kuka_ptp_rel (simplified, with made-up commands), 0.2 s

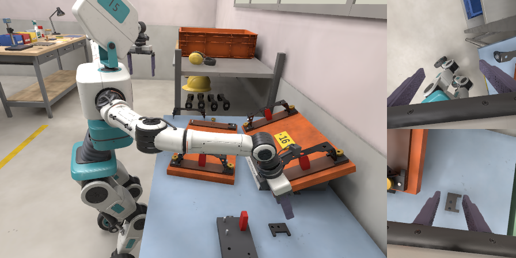R joints 117 77 -120 51 -77 65 -14, 504 -722 945, 43 -11 -89, -25 -97 0, 52. L joints 11 119 24 122 134 -101 100, 270 330 1109, 0 0 -100, 87 -50 0, 128. Torso joints 314. Base. Camera 19 -1099 1497, 35 81 -47, 93 -37 4

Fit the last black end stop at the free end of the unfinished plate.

R: PTP_REL {A1 -3.11, A2 0.09, A3 -0.40, A4 0.21, A5 1.02, A6 -3.14, A7 1.15}
